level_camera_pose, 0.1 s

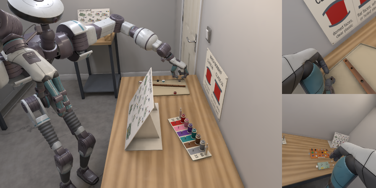R -295 374 576, 1 100 0, 77 0 -64, 119, tips 21 -14 152, 30 130 154, 6 130 155. L 264 815 1504, 6 100 -2, -98 6 19, 8, tips 24 -38 133, 26 -78 136, 9 -54 93. Base. Camera 1643, -2 53 85, 100 4 0
R426593394501600500577500436119t500500500i500500500m500500500 L566704626506600498402506519008t500500500i500500500m500500500 B500500500

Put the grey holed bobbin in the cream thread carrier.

R426594394 L566707626506600498402506519008t500499500i499500500
